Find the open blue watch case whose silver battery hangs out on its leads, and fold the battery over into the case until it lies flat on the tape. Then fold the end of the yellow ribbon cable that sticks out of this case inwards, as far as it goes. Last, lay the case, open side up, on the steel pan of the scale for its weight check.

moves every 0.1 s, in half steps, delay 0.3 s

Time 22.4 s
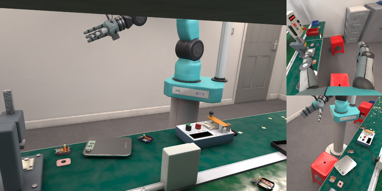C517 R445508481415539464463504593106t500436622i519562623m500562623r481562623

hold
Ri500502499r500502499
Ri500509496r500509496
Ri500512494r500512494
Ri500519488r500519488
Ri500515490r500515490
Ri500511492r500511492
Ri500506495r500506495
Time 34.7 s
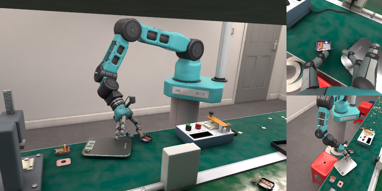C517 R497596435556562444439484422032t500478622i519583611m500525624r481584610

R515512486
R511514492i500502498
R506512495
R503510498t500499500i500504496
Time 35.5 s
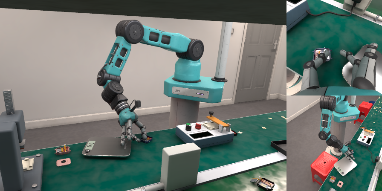C517 R502598431556561444439485422025t500480621i519582613m500520623r481584611

R478484521
R472488533t500500501
R479502538t500501500
R489514536t500501500
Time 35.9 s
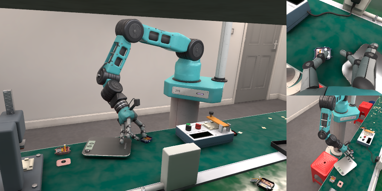C517 R502597432556561444439484422027t500478622i519582612m500520623r481584611

R501516524
R504514512
hold
hold
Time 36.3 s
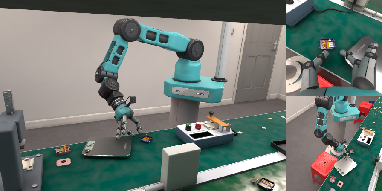C517 R497597440556561444439484422027t500478622i519582612m500520623r481584611

hold
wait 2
R505498494500494500500
R509496488500488500500
R512494486500490500500
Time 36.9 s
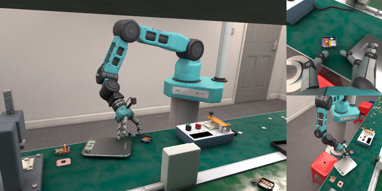C517 R498599440556561444439484422027t500478622i519582612m500520623r481584611

R513490488
R518490487
R519494486
R519500488
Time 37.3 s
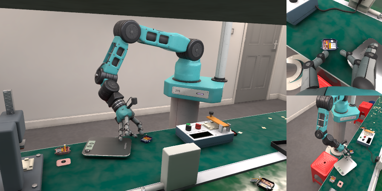C517 R499598439559561447444484419027t500478622i519582612m500520623r481584611

R517502490
R514506489
R511508492
R505510496
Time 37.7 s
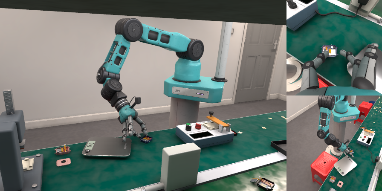C517 R503596436559561447444484419027t500478622i519582612m500520623r481584611

R502508499
hold
hold
R500500500
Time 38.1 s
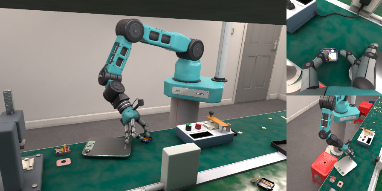C517 R506598434559561447444484419027t500478622i519582612m500520623r481584611

hold
R500498500
hold
R500496500
R500496500
R500492500
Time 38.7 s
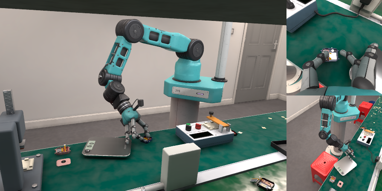C517 R506598434559561447444484419027t500479622i519582612m500520623r481584611

R498490501501500502500t500498500m500502500
R498490501510500510500t500494500m500505500
R501492502520502520500t500491500m500509500
R506494501524502525500t500489500m500511500
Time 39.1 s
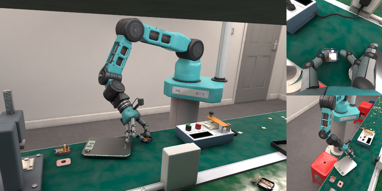C517 R506597434559561447444484419027t500479622i519582612m500520623r481584611

R505496504525504526500t500491500m500509500
R505498504526504528500
R505498504526502528500
R504498502526502525500
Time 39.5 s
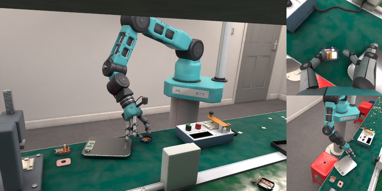C517 R506596435549575456445488418044t500470622i519582612m500529623r481584611

R502498503525502526500r500503497
R504498502525504526500
R504498502526504528500r500502498
R504500502526502528500
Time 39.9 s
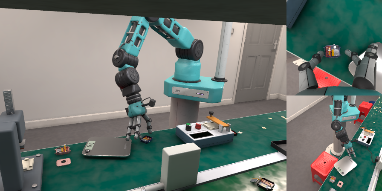C517 R506596436532590470445492417052t500466622i519582612m500533623r481584611

R506502501524502525500
R503502500515502516500r500502498
hold
hold
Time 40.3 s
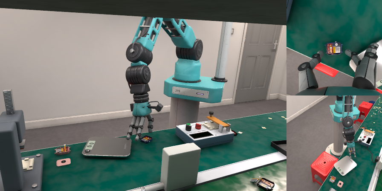C517 R507596436513598487444496417052t500466622i519582612m500533623r481583611

Rr500502498
hold
Rr500502498
Rr500504496
hold
R502502499
R503512498500502500500
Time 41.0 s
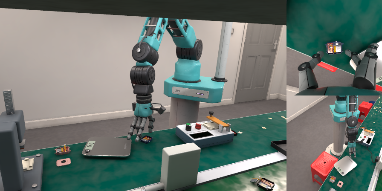C517 R507596437508599491444497418052t500466622i519582612m500533623r481581613

R505520494
R504522495500502500500
R503516498
R500510500
hold
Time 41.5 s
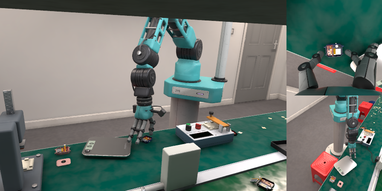C517 R508599436508599491443497418052t500466622i519582612m500533623r481582612

Rr500504496
Rt500502500m500498500
Rt500505500m500495500
hold
R500502500t500505500m500495500
Rt500505500m500495500
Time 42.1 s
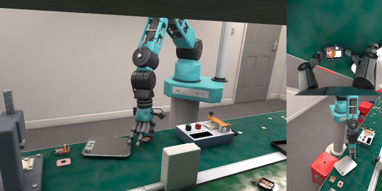C517 R508600436508599491442497418052t500466622i519582612m500532623r481582612

Rt500505500m500495500
Rt500505500m500495500
Rt500505500m500495500
Rt500503500m500496499r500503497
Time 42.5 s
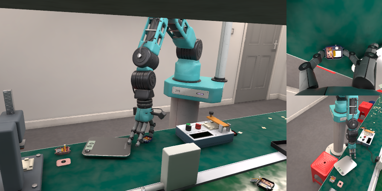C517 R508600436508599491442497418044t500468622i519582612m500527623r481583612

Rt500504499i500502499m500495498r500501499
Rt500505499i500501500m500494498r500499500
R500494500i500499500m500495499
R500484500i500498501r500499501
R500468500
R500458500
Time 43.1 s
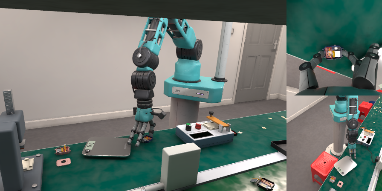C517 R508600436508599491442497418041t500468622i519583611m500524623r481582612

R500470500
hold
hold
R483490490
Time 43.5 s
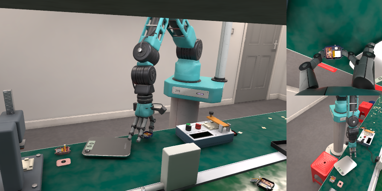C517 R508594436508599491442497418040t500469622i519578615m500525623r481580614

R464482479
R443482468499498498500
R430486460
R420492457500498497500
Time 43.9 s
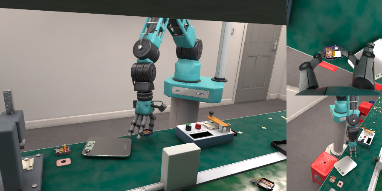C517 R507592435508599491442497418040t500469622i519577616m500525623r481581613

R422498456499498498500
R424510459499498498500
R431518462499498498500
R448524471
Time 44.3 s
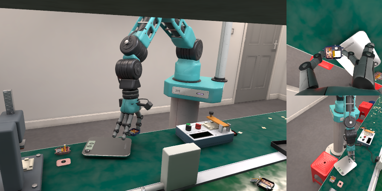C517 R493589427510599491443498418040t500469622i519577616m500525623r481581613

R467526482
R487524492
R496518498
R500512500498500501500
